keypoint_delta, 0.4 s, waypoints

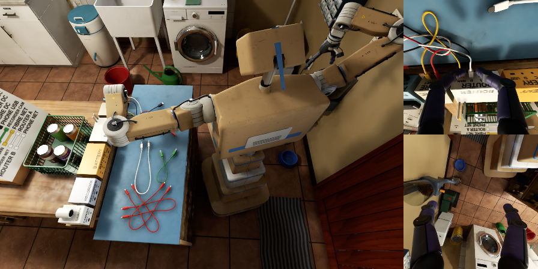R 592 811 850, 0 100 0, -97 0 -24, 126, tips 0 -74 146, 0 74 147. L -461 973 584, -29 96 2, -8 0 -100, 19, tips 0 18 146, 0 -17 146. Base. Camera 1077, -3 88 48, 100 3 0

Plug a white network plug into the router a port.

R501500500500501500500500500 L535482427477495536520498530t500502500i500498500 B500500500
